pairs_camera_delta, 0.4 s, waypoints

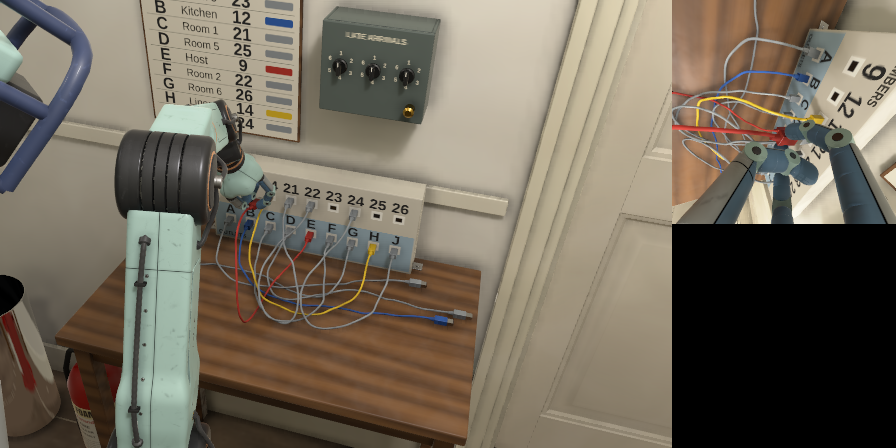R -168 -41 1208, 17 49 85, 43 -82 39, 19, tips 0 26 108, 13 3 142, -13 3 143. Base. Camera 843, 6 -82 -57

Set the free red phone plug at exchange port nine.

position x=-74 y=-24 z=+51 rotation rx=+1.0 ry=-8.8 rz=-5.7 grip=-15 thumb thumb_x=+0 thumb_y=+0 thumb_z=+0 index index_x=-14 index_y=-1 index_z=-7 middle middle_x=+14 middle_y=-2 middle_z=-7 | base forward=+0 left=+0 turn_left=+0.0
